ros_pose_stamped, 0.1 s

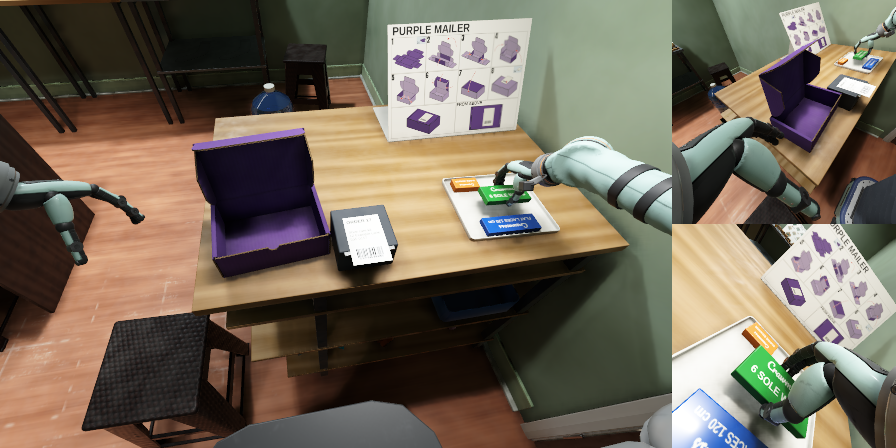R 554 -505 870, 0 0 -100, 100 -5 0, 45, tips 12 10 104, 18 67 105, 3 68 106. L 435 257 1024, -42 -39 -82, -88 40 26, 81, tips 13 10 103, 18 -89 104, 3 -90 106. Base. Head -10 46. Camera 124 -15 1387, 61 -12 -79, -17 -99 2
right_pose: {position: {x: 0.5536, y: -0.5055, z: 0.8704}, orientation: {x: 0.724, y: 0.690, z: 0.000, w: 0.001}}
right_gripper: {position: 0.0451}
right_thumb: {thumb_x: 0.0124, thumb_y: 0.0097, thumb_z: 0.1044}
right_index: {index_x: 0.0178, index_y: 0.0671, index_z: 0.1049}
right_middle: {middle_x: 0.0033, middle_y: 0.0676, middle_z: 0.1056}
left_pose: {position: {x: 0.4355, y: 0.2575, z: 1.0243}, orientation: {x: 0.548, y: -0.781, z: 0.041, w: 0.297}}
left_gripper: {position: 0.0806}
left_thumb: {thumb_x: 0.0126, thumb_y: 0.0104, thumb_z: 0.1033}
left_index: {index_x: 0.0181, index_y: -0.0891, index_z: 0.1039}
left_middle: {middle_x: 0.0030, middle_y: -0.0895, middle_z: 0.1055}
base: {forward: 0.0000, left: 0.0000, turn_left: 0.000}
head: {pan: -0.173, tilt: 0.802}

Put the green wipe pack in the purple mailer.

right_pose: {position: {x: 0.5537, y: -0.5054, z: 0.8766}, orientation: {x: 0.724, y: 0.690, z: 0.001, w: 0.000}}
right_gripper: {position: 0.0304}
right_thumb: {thumb_x: 0.0134, thumb_y: 0.0206, thumb_z: 0.1035}
right_index: {index_x: 0.0176, index_y: 0.0596, index_z: 0.1041}
right_middle: {middle_x: 0.0033, middle_y: 0.0634, middle_z: 0.1050}
left_pose: {position: {x: 0.4352, y: 0.2577, z: 1.0242}, orientation: {x: 0.548, y: -0.781, z: 0.041, w: 0.297}}
left_thumb: {thumb_x: 0.0124, thumb_y: 0.0102, thumb_z: 0.1029}
left_index: {index_x: 0.0180, index_y: -0.0891, index_z: 0.1039}
left_middle: {middle_x: 0.0030, middle_y: -0.0897, middle_z: 0.1055}
base: {forward: -0.0001, left: 0.0000, turn_left: 0.000}
